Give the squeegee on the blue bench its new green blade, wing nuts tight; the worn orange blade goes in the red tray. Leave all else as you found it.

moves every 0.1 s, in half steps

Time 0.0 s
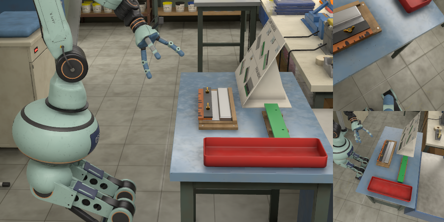C523 R494634678551567447418520446142t500418647i571541647m429541647e388549691

hold
B504498500
B515493500
B530487499
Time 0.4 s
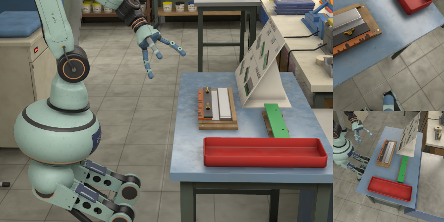C523 R497633676552567446418520446142t500418647i571541647m429541647e391549690

B543482499
B549479498
B550478498
B546480499
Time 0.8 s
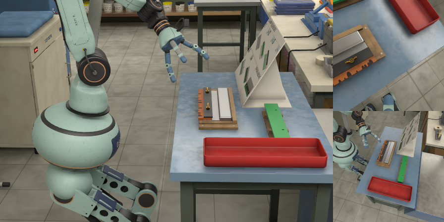C523 R518634665551567446418520447142t500418647i571541647m429541647e410549681

B537484499
B524490499
hold
hold
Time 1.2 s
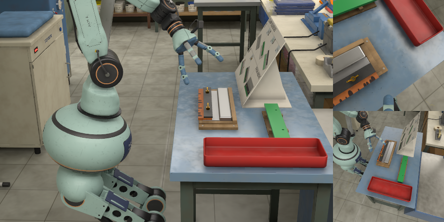C523 R527634661551568446418519447142t500418647i571541647m429541647e422549675

hold
hold
hold
hold
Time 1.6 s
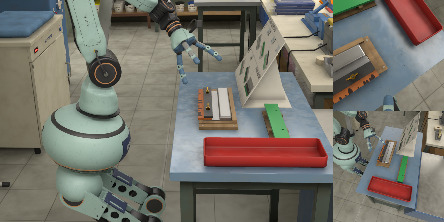C523 R526634661551567446418520447142t500418647i571541647m429541647e421549676

hold
hold
hold
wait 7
R503504507512514492500t500507500i494497500m506497500
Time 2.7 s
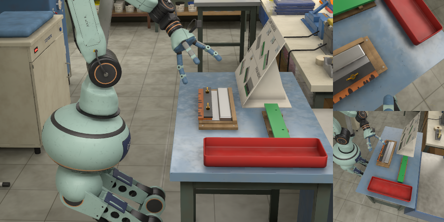C523 R526634661551567446418520447142t500418647i571541647m429541647e421549675

R507508515526532486500t500512500i490494500m510494500
R512512521538548478500t500511500i490494500m510494500
R514516525546558472500t500509499i491495499m509495499
R514518529548564471500t500506500i491495500m509495500
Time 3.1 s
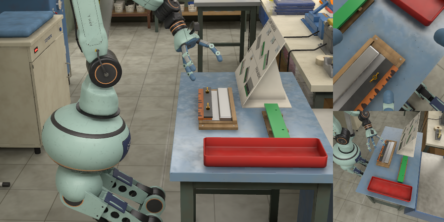C523 R528636666545573449411543484121t500431647i559534647m441534647e427547676

R513520533549568473500t500505500i490495500m510495500
R514520535547570474500t500505500i490494500m510494500
R514518535545570474500t500507500i490494500m510494500
R513518538544572475500t500508500i491495500m509495500
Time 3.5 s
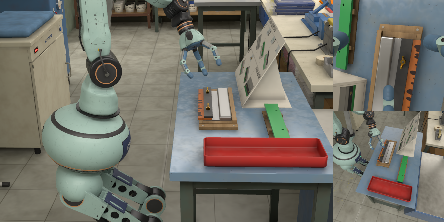C523 R531641673536582456429555545098t500439647i547527647m453527647e436547678

R512518541541572479500t500508500i496498500m504498500
R511520543541574479500t500508500i497498500m503498500
R511518543540576481500t500508500
R512518545539578484500t500505500i488493498m512493498
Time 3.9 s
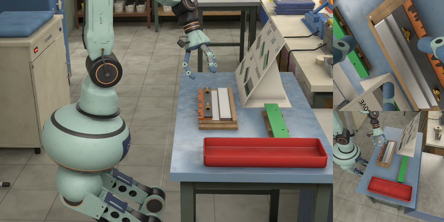C523 R533645683527589464475543587083t500449647i542525647m458525647e444546680

R513520547537580485500t500503500i499499500m501499500
R512518550533580487500
R511516552533580489500
R509518553532582492500
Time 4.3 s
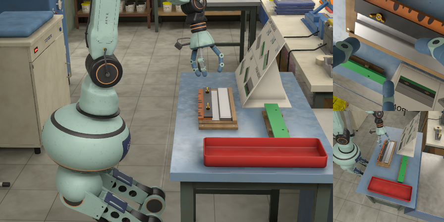C523 R535649694517595474535518592078t500452647i540523647m460523647e453547683

R509518553530582493500i501501500m499501500
R510516555527584496500
R511514557526584499500
R512514558525584502500
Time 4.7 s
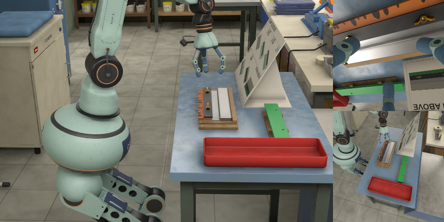C523 R537653706508599486583501555080t500452647i541524647m459524647e462549686

R510516559523584502500
R508524556520578504500
R508532549518568505500
R505538529511540504500
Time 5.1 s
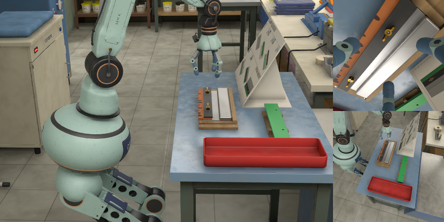C523 R539658718500600498600500500080t500452647i541524647m459524647e470551689

R500538509504514500500
R498526501502502499500
hold
hold
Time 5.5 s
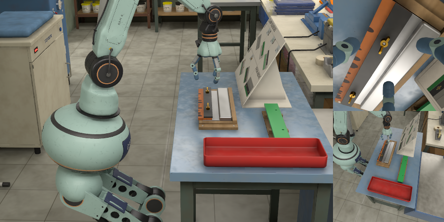C523 R539663720500600500600500494080t500452647i541524647m459524647e473552690

hold
R515508500
R534518497
R554530497
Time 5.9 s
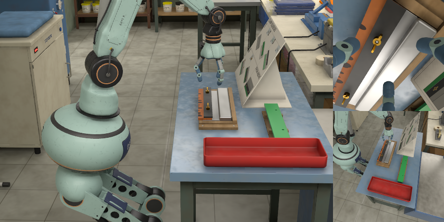C523 R544666719500600500600500494080t500452647i541524647m459524647e476554691

R563536497
R555536499
R537534498
R518534501
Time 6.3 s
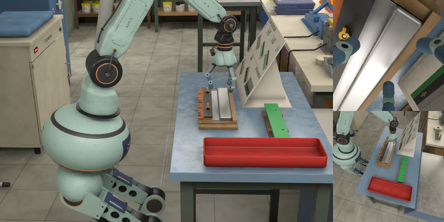C523 R554673719499600500600501494080t500452647i541524647m459524647e487559695

R505532502
R493518510
R488506517
R484500518
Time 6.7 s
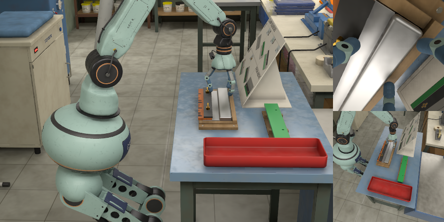C523 R553677721500600500600500494081t500452647i541524647m458526647e489561696

R480500514
R476502509
R472500502
R472500491
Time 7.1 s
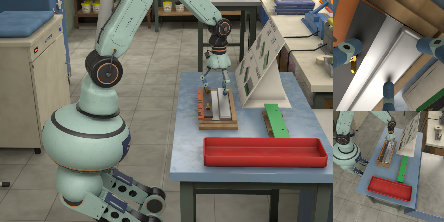C523 R548677723500600500600500494078t500455647i541524647m458524647e487559696

R475500479t500496500
R484500466
R498500459t500495500
R516500464
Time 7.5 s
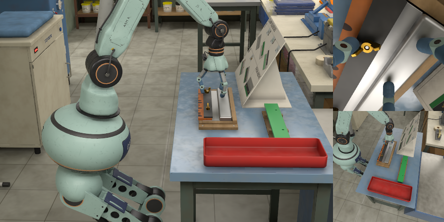C523 R546677716500600500600500494082t500449647i541524647m459524647e484557693

R530500475
R540500495t500502500
R537500514t500504500
R526500532t500506500
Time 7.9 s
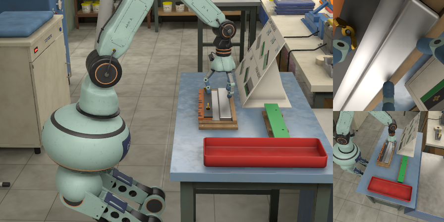C523 R552677715499600500600501494083t500447647i541524647m459524647e488560694

R511500543t500507500
R493500547t500506500
R475500536t500502500
R462498513
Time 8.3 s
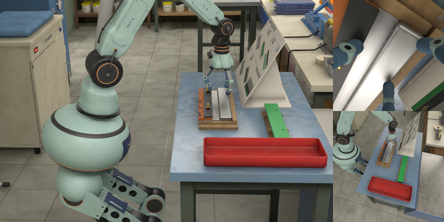C523 R550677723500600500600500495077t500456646i541524647m459524647e488560696

R460500494t500497500
R472500478t500496500
R484500470t500495500
R496500469t500495500
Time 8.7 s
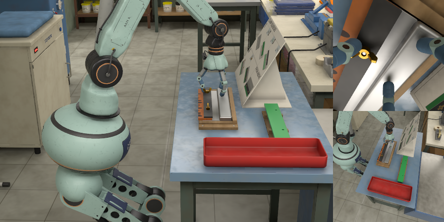C523 R545676719500600500600500494079t500453646i541524647m459524647e484558694

R503500474t500496501
R506500484
hold
Rt500502500
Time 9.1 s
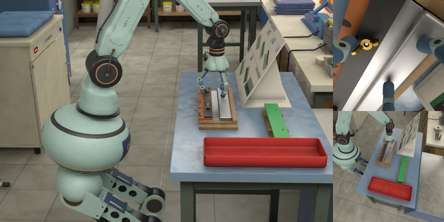C523 R546677716500600500600500494082t500448647i541524647m459524647e484557693

Rt500503500
Rt500504499
R507500492t500505499
R515500484t500505499
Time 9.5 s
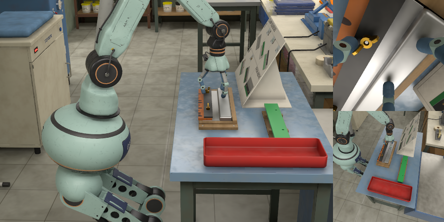C523 R547677715500600500600500494081t500449647i541524647m459524647e484557693

R525500486t500505500
R532498498t500505500
R532498516
R525500530t500506499
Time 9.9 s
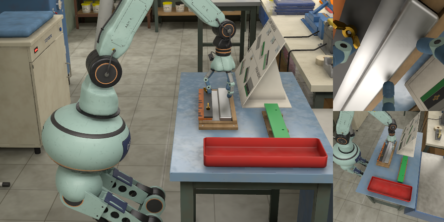C523 R552676715500600500600500494080t500451647i541524647m459524647e487559693

R510500540
R492500544
R473500532
R461500516t500498501
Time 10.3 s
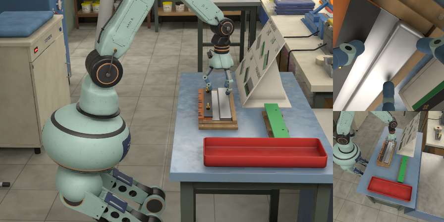C523 R550676722500600500600500494076t500458645i541524647m459524647e488560696

R462500494t500496501
R468500475t500495501
R484500461t500494501
R501500455t500494501
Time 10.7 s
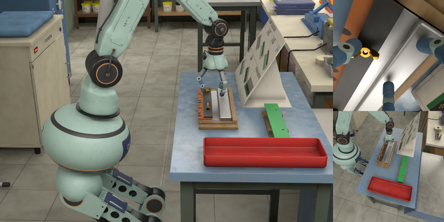C523 R545676717500600500600500494079t500453647i541524647m459524647e484557694

R521500464
R535500479t500499500
R540500501
R534500522t500504500
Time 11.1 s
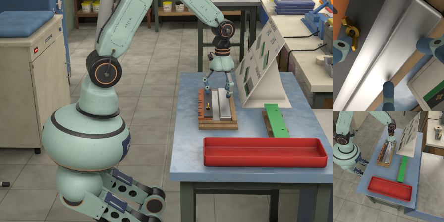C523 R552676715500600500600500494083t500447647i541524647m459524647e487559693

R520500537
R503498545t500506499
R483500543t500503499
R467500529
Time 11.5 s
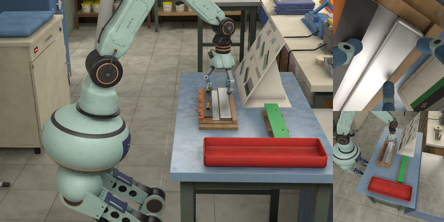C523 R551676722500600500600500495077t500456646i541524647m459524647e488560696

R460500503
R462500485t500497501
R474500468t500496501
R491500458t500495501
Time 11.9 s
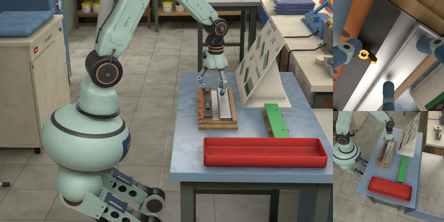C523 R545676719500600500600500494079t500454647i541524647m459524647e484557694

R512500459t500496500
R528500469t500498500
R537500489
R538500511t500503500
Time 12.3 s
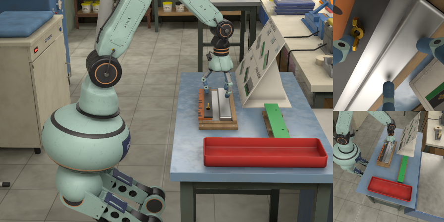C523 R551676714500600500600500494083t500447647i541524647m459524647e486558693

R527500529t500505500
R513500542
R494500545t500505500
R476502538
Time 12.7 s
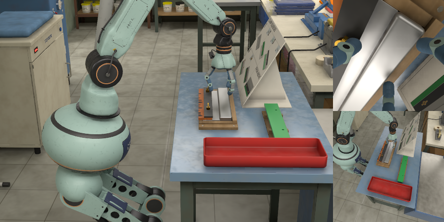C523 R552676721500600500600500495078t500455647i541524647m459524647e489560695

R464500517
R461500496t500498500
R470500479
R483500468t500498500
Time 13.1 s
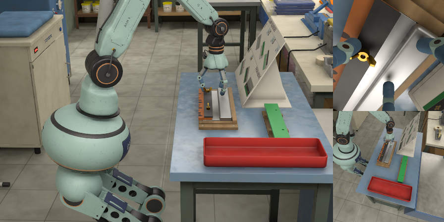C523 R545676720500600500600500494079t500453647i541524647m459524647e484558695

R497500470t500499500
R503500479
R501500497
R495500513
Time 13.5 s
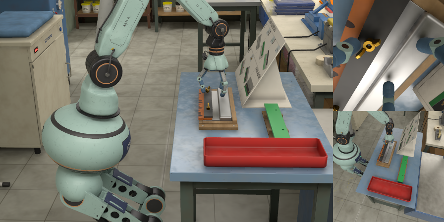C523 R545676717500600500600500494079t500452647i541524647m459524647e483557693

R493500523
R497500521
R499500512
hold
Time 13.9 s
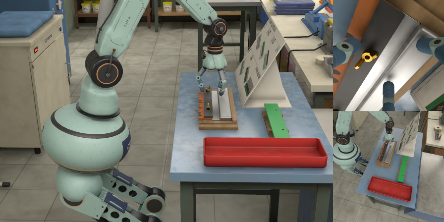C523 R544676720500600500600500494079t500452647i541524647m459524647e483557694

hold
hold
R499500498500508500500t500509494i490494490m510494490
R498500496500516500500t500512490
R495500494500520500500t500512490i488493488m512493488
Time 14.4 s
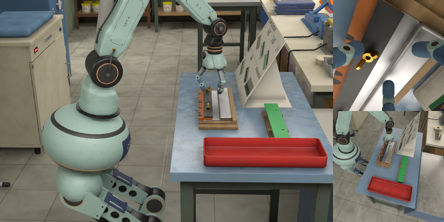C523 R544676720500600500599500488061t500460642i533519640m467519640e483557694

R493502494500522500500t500512491i490494493m510494493
R491504495500522500500i491495496m509495496
R491504495500520500500i497498498m503498498
R492504497500520500500t500503499i497498499m503498499
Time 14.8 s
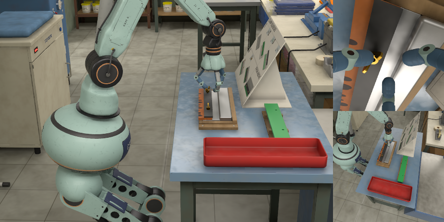C523 R542677719500600500596500472038t500472633i523513633m477513633e482557694

R490506498500520500500t500503500
R490508498500520500500t500498502i492495497m508495497
R490506498500520500500t500502500i499499500m501499500
R491508500500512500500t500506497i493496496m507496496
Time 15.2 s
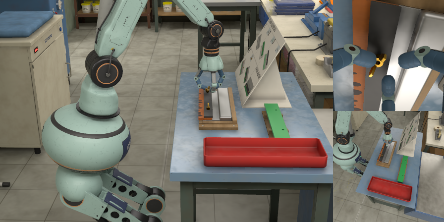C523 R541677718500600500591500458029t500475632i519510631m481510631e481556693

R490510502t500500501i503502502m497502502
R492510502
R491510500t500495504
R491510500t500494506
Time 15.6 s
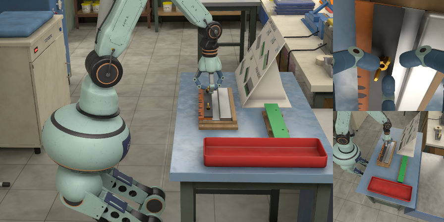C523 R539678719500600500590500456029t500480628i521512633m479512633e481556693

R491510500t500493507
Rt500499501
Rt500501499
Rt500502498
Rt500501499
Rt500507500i494497500m506497500
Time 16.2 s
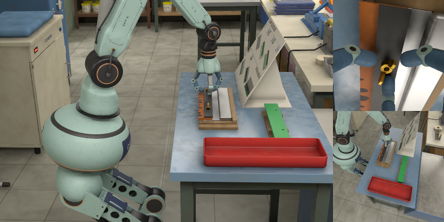C523 R538680719500600500590500457033t500475633i521512633m479512633e481556694

Rt500512500i489494500m511494500
Rt500511500
Rt500501498i497498498m503498498
Rt500501497i497498496m503498496
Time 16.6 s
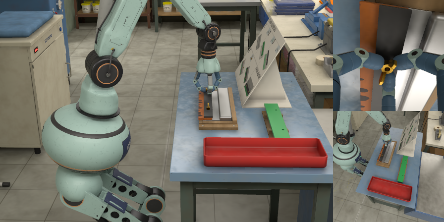C523 R538680719500600500590500457014t500485633i512508633m488508633e481556694

hold
Rt500503499i496498498m504498498
Ri497498499m503498499
Ri498498500m502498500
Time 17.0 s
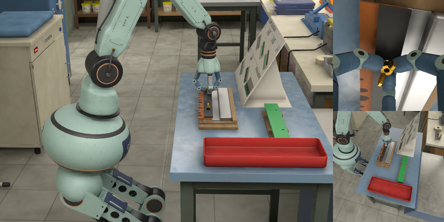C523 R538680719500600500590500457011t500485632i511507631m489507631e481556694

Rt500503499
Ri498498499m502498499
R500500500500498500500t500504498
R500496500500484500500
